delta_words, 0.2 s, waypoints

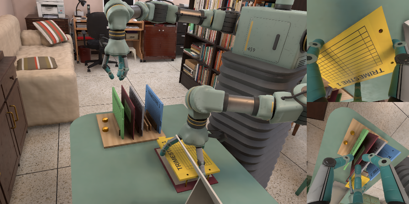R -124 329 859, 0 100 0, 94 0 34, 25, tips 0 -21 147, 18 10 147, -17 10 147. L 156 519 596, -1 100 4, 32 4 -94, 142, tips 0 88 142, 78 -46 141, -78 -46 141. Base. Camera 567, 3 46 89, 100 -7 0

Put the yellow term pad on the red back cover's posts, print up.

R right 0 tipaway 0t500500500i500500500m500500499 L down 6 near 2 tipaway 0t500494503i484506506m515505506
